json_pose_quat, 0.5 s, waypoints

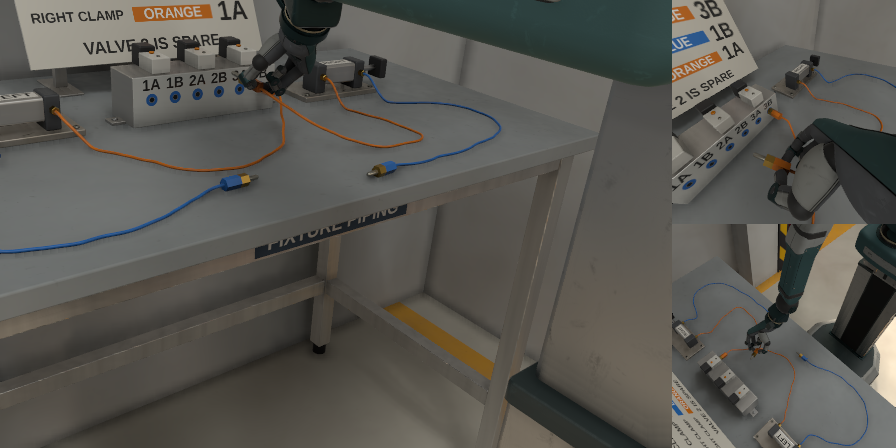R 595 -119 70, 47 46 -75, 29 -88 -37, 4, tips 17 33 106, 18 59 107, 6 45 63. Camera -226 462 358, 66 -62 -43, -65 -76 9
{"arm": {"position": [0.595, -0.119, 0.070], "rotation": [0.223, -0.931, -0.089, -0.276], "gripper": 0.004, "thumb": [0.017, 0.033, 0.106], "index": [0.018, 0.059, 0.107], "middle": [0.006, 0.045, 0.063]}}

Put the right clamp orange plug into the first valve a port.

{"arm": {"position": [0.624, -0.044, 0.062], "rotation": [0.308, -0.923, 0.056, -0.224], "gripper": 0.000, "thumb": [0.019, 0.044, 0.100], "index": [0.020, 0.047, 0.101], "middle": [0.006, 0.045, 0.062]}}
